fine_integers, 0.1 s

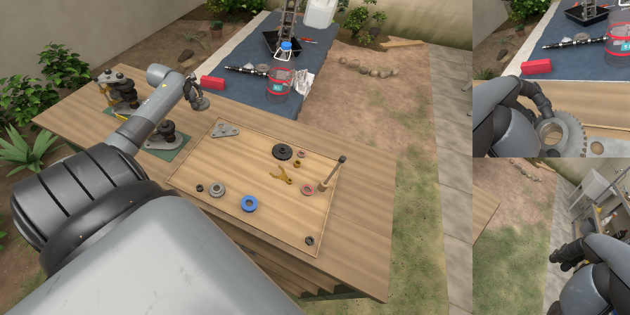R 487 -379 331, 0 0 -100, 100 0 0, 96, tips 17 -13 122, 29 106 123, 6 107 125, -18 107 121. L 496 622 174, 25 -30 -92, -67 -74 6, 19, tips 15 -22 108, 26 -70 109, 6 -45 64, -13 -42 57. Base. Head 43 54. Camera 105 51 720, 43 40 -81, 68 -73 0
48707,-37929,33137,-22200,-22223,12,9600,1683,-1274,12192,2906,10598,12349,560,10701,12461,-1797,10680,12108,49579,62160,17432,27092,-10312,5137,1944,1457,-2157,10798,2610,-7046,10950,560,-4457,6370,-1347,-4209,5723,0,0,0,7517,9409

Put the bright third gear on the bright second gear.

48644,-38041,33128,-22204,-22224,-1,9600,1682,-1267,12195,2905,10594,12350,560,10697,12462,-1797,10677,12109,46702,65709,19737,26502,-11432,4976,397,2095,-4756,9749,2414,-4571,9506,560,-4458,6360,-1342,-4261,5668,4,0,-2,7513,9409
